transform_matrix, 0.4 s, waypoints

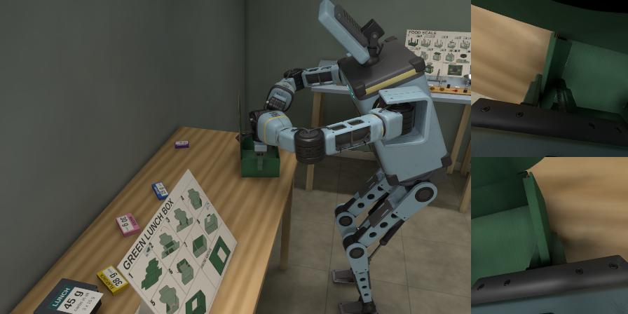R 526 -111 24, 37 1 -93, 3 -100 0, 9. L 520 110 53, 1 0 -100, 2 -100 0, 28. Base. Camera 550 1523 904, 4 -87 -50, -100 -4 -2
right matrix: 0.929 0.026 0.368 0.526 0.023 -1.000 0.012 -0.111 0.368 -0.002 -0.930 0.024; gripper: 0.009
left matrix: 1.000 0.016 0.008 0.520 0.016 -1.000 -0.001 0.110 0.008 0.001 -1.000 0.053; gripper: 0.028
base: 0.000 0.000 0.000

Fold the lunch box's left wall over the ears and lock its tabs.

right matrix: 0.925 0.029 0.380 0.527 0.025 -1.000 0.014 -0.112 0.380 -0.004 -0.925 0.014; gripper: 0.000
left matrix: 0.976 0.016 0.217 0.526 0.014 -1.000 0.011 0.119 0.217 -0.008 -0.976 0.042; gripper: 0.022
